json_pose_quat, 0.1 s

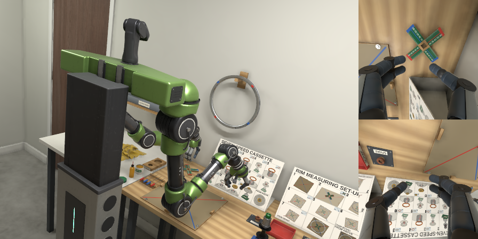R 546 -338 175, 36 12 -93, -31 95 0, 45, tips 0 -32 145, 12 30 147, -12 30 147. L 755 63 100, 0 0 -100, 100 -2 0, 47, tips 0 31 140, 12 -33 142, -12 -33 142. Base. Camera -751 -784 914, 79 52 -31, 59 -79 16
{"right": {"position": [0.546, -0.338, 0.175], "rotation": [0.189, -0.155, 0.969, 0.031], "gripper": 0.045, "thumb": [0.000, -0.032, 0.145], "index": [0.012, 0.030, 0.147], "middle": [-0.012, 0.030, 0.147]}, "left": {"position": [0.755, 0.063, 0.100], "rotation": [0.001, -0.715, -0.699, 0.001], "gripper": 0.047, "thumb": [0.000, 0.031, 0.140], "index": [0.012, -0.033, 0.142], "middle": [-0.012, -0.033, 0.142]}, "base": [0.000, 0.000, 0.000]}

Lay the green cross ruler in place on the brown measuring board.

{"right": {"position": [0.545, -0.338, 0.153], "thumb": [0.000, -0.031, 0.145], "index": [0.012, 0.031, 0.146], "middle": [-0.012, 0.031, 0.146]}, "left": {"position": [0.756, 0.063, 0.078], "rotation": [0.000, -0.715, -0.699, 0.000], "gripper": 0.065, "thumb": [0.000, 0.042, 0.141], "index": [0.012, -0.041, 0.142], "middle": [-0.012, -0.041, 0.142]}}
